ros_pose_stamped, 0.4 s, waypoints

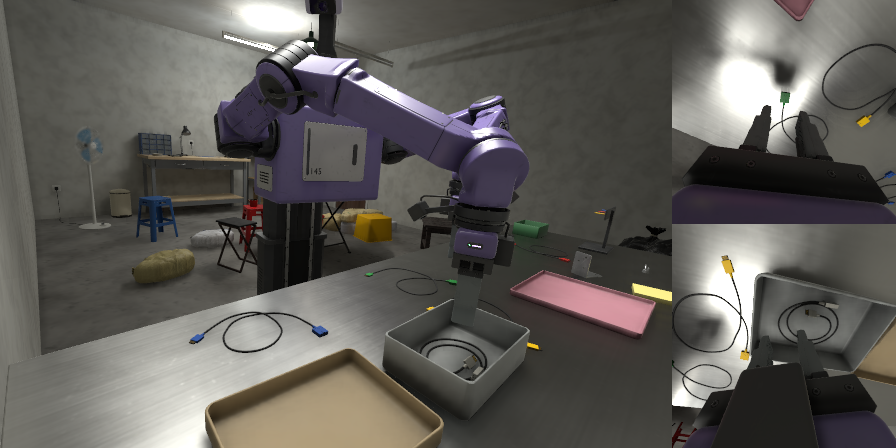R 620 -85 63, 0 0 -100, 52 -86 0, 37. L 453 118 77, 0 0 -100, 53 -85 0, 36. Base. Camera 871 -493 277, -80 55 -22, 55 83 6
right_pose: {position: {x: 0.6202, y: -0.0847, z: 0.0634}, orientation: {x: -0.963, y: -0.269, z: 0.001, w: 0.000}}
right_gripper: {position: 0.0370}
left_pose: {position: {x: 0.4533, y: 0.1180, z: 0.0773}, orientation: {x: 0.961, y: 0.277, z: -0.001, w: 0.001}}
left_gripper: {position: 0.0359}
base: {forward: 0.0000, left: 0.0000, turn_left: 0.000}

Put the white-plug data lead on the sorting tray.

right_pose: {position: {x: 0.6214, y: -0.0851, z: 0.0150}, orientation: {x: -0.963, y: -0.271, z: 0.000, w: 0.000}}
left_pose: {position: {x: 0.4536, y: 0.1181, z: 0.0772}, orientation: {x: 0.961, y: 0.277, z: -0.001, w: 0.001}}
base: {forward: 0.0001, left: 0.0000, turn_left: 0.000}
